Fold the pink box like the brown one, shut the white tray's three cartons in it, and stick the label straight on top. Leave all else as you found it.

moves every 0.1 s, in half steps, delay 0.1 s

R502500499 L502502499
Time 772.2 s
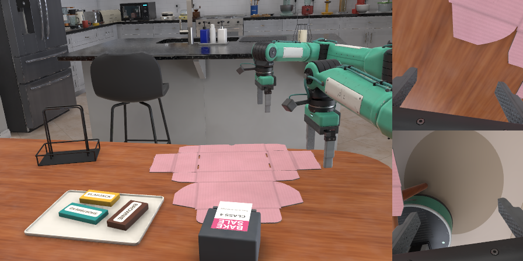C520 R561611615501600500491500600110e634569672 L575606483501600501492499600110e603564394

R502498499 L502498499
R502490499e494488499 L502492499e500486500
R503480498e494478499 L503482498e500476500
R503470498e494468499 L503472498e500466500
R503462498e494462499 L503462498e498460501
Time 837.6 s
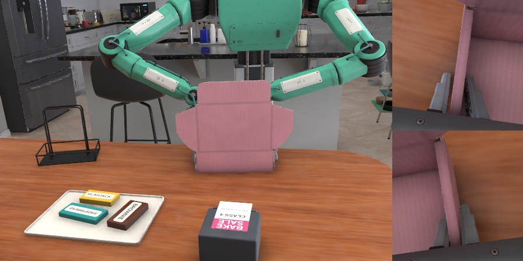C520 R496634546498589455400500505009e421551611 L555635543508588454401513507020e639560569

L509548499496494500496
L506536498496496505500
R496508500494500502511 L503518498495498508505
R499500498 L499504498495500510500
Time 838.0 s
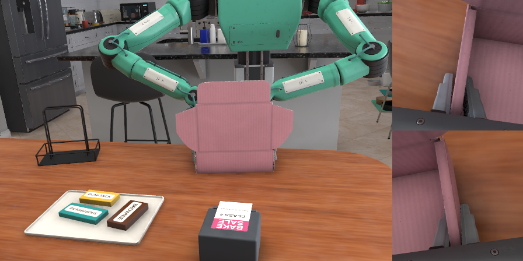C520 R496634546498589455400501505010e421551611 L555635543504589455400507505020e641561569

R501492497495498503500 L496492498494500513500
L498492497
R503496501 L500496500496500505500
L500498504497502502500
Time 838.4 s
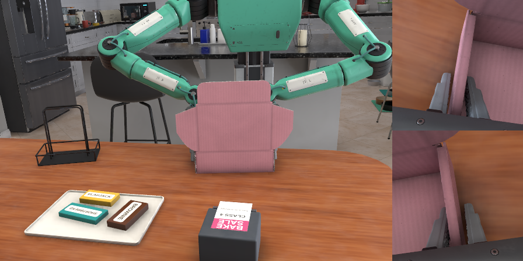C520 R495633545497589454400499505020e421551611 L554633543498589454400500505020e645561570

L501500502
Le500490496
hold
hold
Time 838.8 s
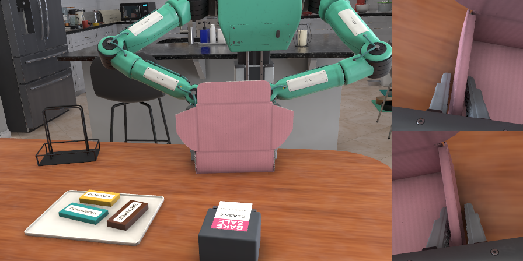C520 R495633545497588453400499504020e421550612 L554633543497588453400500505020e645561570

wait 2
R502502503 L502502503
R502504503
L504504502
R501502502
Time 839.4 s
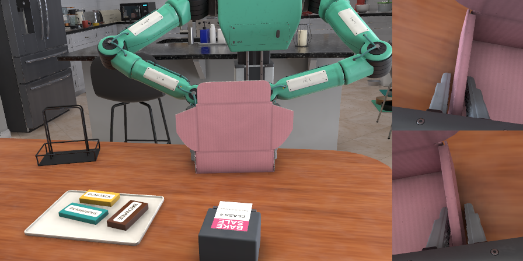C520 R496633545497588453400499504020e421551612 L554633543497588453400500506020e645560570

hold
hold
R496506500500500507488
R493510500500500514492
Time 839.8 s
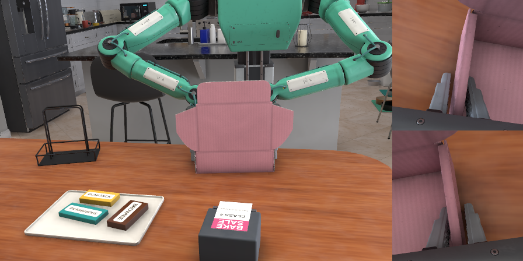C520 R495633545497588453400499504016e421551612 L554633543497588453400500505020e645560570

R491518501502500518500e515502479
R491524501501502516500e518506479
R492536503500502512497
R494546502501502509505
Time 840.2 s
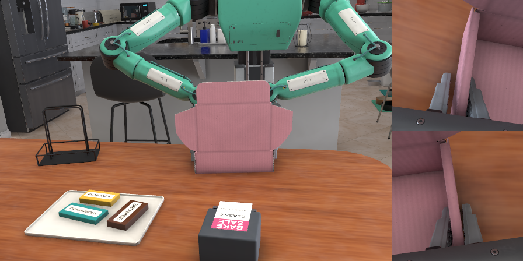C520 R494634545490588453401491504015e423551609 L554633543497588453400500505020e645560570

R489552502501502513500
R487554501500502519500
hold
R499506498500500500500
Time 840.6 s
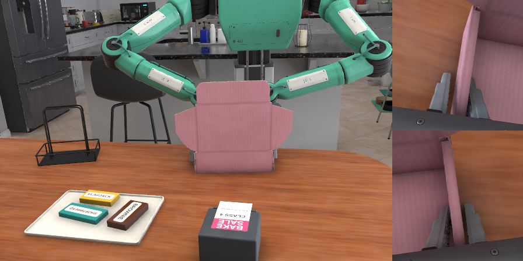C520 R494635545487588454401487502020e424551608 L554633544497588453400500506020e645560570

hold
R500506496497502502500 L500500500
hold
hold
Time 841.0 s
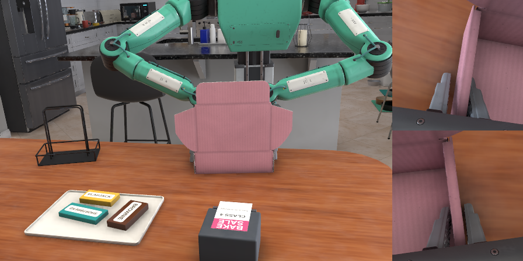C520 R494634545489589456401489502020e424551608 L554634543497588453400500505020e645560570

hold
R499504503
R499502503
hold
R501502502498500501510 L501502502500500500510
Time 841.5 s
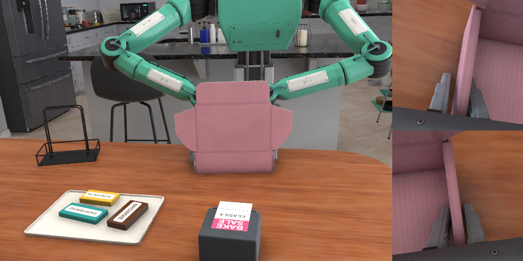C520 R494634545488589455401488502020e424551608 L554634543497588453400500505020e645560570

R501496502496502493500 L499496498
R504488500493506481500 L495490492
R504462507493506478500 L493464497
R505432516e471460518 L498434511e509466485
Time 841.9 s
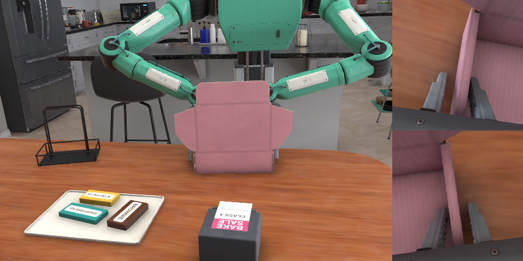C520 R494633545493588454400494504030e422551611 L554632542497588453400500506030e645560570

R502410522e471450511 L505412523500502500500e516454480
R498406523500496500540e473448510 L509408525500506500504e519452481
R469424518505484504540 L522418524502520496500e535446485
R426450511514466510540 L542432521506540491500e563434491
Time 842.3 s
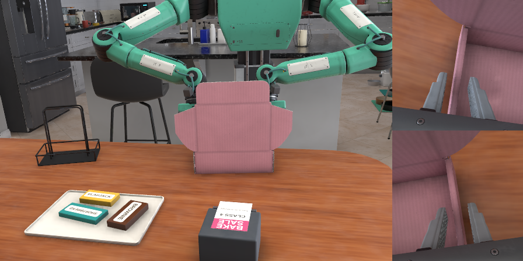C520 R494614549498588453400500503042e414539616 L554614546496588453400500509034e650550566

R394470505520452513520 L555446520510554489500e582424498
R384482500522446512500 L561458521511558488500
R381488495522446512500 L562460520511560488500
R382494489521446515500 L562460520512562490500
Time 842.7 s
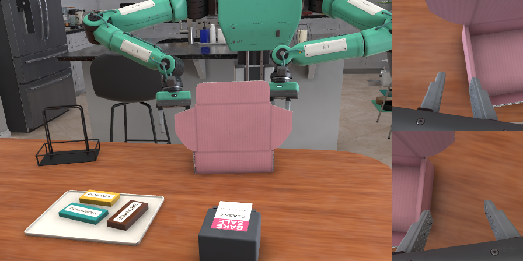C520 R475608550504593464404494474073e406527626 L564603550488591461409505541034e662539566

R385502483521446515500 L561462518512560490500
R386510477523446514500 L564462519511560488500
R389516471522448512500 L565462520511560488500e561432530
R395520465519448512500 L563460522511560488500e555436531
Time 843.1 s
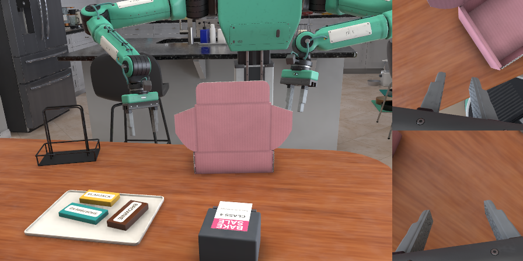C520 R450608546506598480421492439073e403522632 L577595553481595476436507576034e678526572

R395524462519448514500 L565458520511562488500e552438533
R395524462519450514500 L565460520511562488500
R421518472515462512500 L567460519511560488500
R464508487 L567460519511560488500
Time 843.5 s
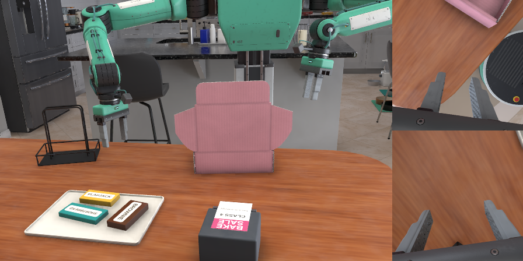C520 R428612538502600496449497414073e406523624 L590586557481598491475504597034e690514579

R494502499502494503500 L551470517509546492500
R502500503 L526486512
L507500503500506500500
hold
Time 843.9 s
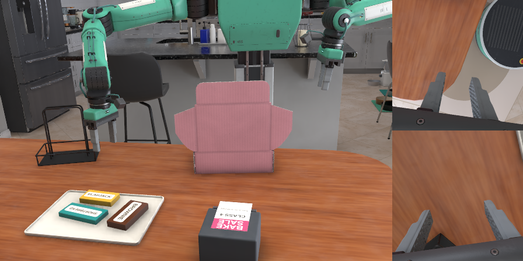C520 R423613536500600499457499410073e407524622 L599579560486599502506499600034e696509585

hold
hold
B504497502
B513489508
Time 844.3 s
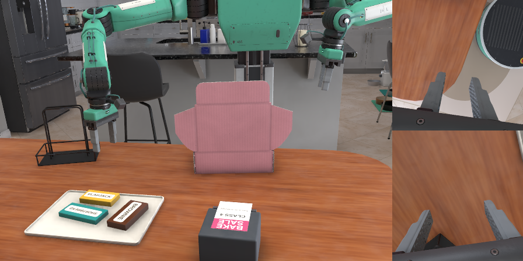C520 R423613536499600499457499410073e407524621 L599579560485599502506499600034e695509584

B525479516
B535470523
B542464526
B543463527
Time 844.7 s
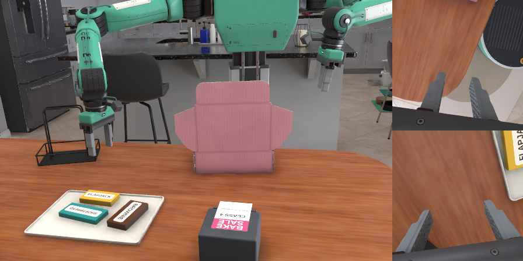C520 R421613522499600499460499408073e402524606 L597579553485599501502499600034e691510581

B540467525
B531475520
B519484513
L508500509
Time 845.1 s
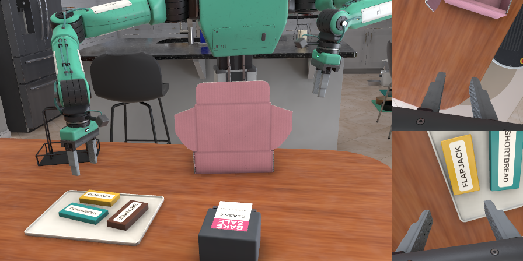C520 R417614494500600500467500405073e392524577 L589580538486599500494499600034e683509575

hold
hold
hold
hold
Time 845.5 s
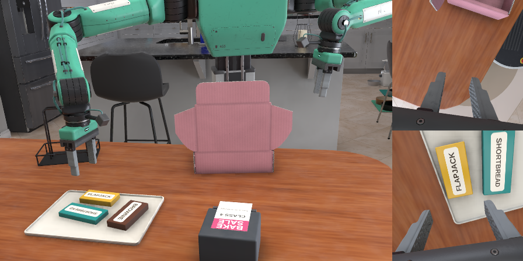C520 R418613494499600499468499405073e392524577 L590579539485599500494499600034e683509575

hold
hold
hold
hold
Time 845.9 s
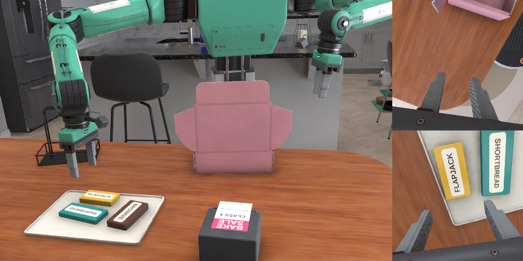C520 R418614493500600499468499405073e392524576 L590580538485599500494499600034e682509575

hold
R519524493500498500497
R536548486500498500496
R544560487502498499497
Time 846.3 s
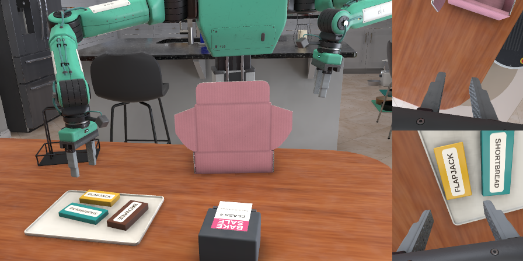C520 R420616492500600499469499405069e394526573 L590579539485599500494499600034e682509575

R535556488
R525556494500498500500
R513552499
R504546502
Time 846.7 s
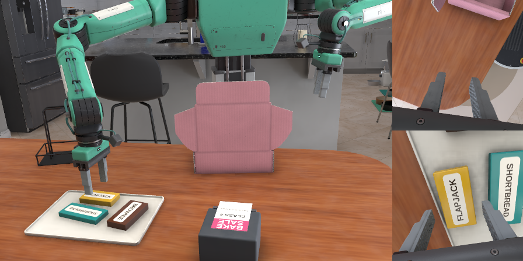C520 R426627490500600500470500405067e398531569 L590579538485599500494499600034e682509575

R500534500
R500518500500500500497
hold
hold
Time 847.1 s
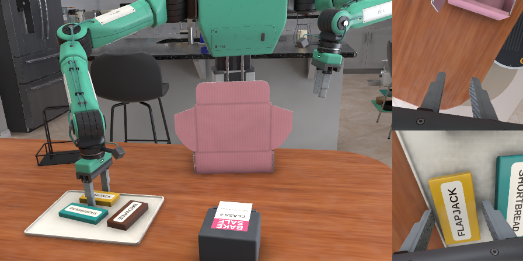C520 R426634490500600500470500405064e401535567 L590579539485599500494499600034e682509575

R499502503498500501497
hold
R499502503500500500497
hold
